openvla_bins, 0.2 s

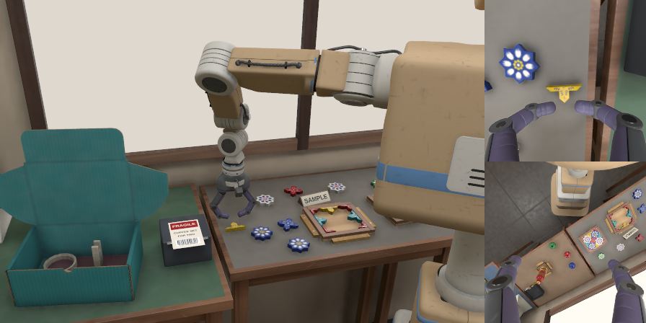R 660 -251 1058, -1 91 42, -93 -16 33, 126, tips 0 -74 146, 0 74 147. L -26 160 1298, -1 90 43, -97 10 -23, 24, tips 0 20 130, 0 -20 130. Base. Camera 732, 1 -90 -43

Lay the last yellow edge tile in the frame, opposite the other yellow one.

128 128 128 128 128 128 255 128 128 128 128 128 128 128 136 131 128 126 127 48 128 128 128 128 128 128 128 128 128
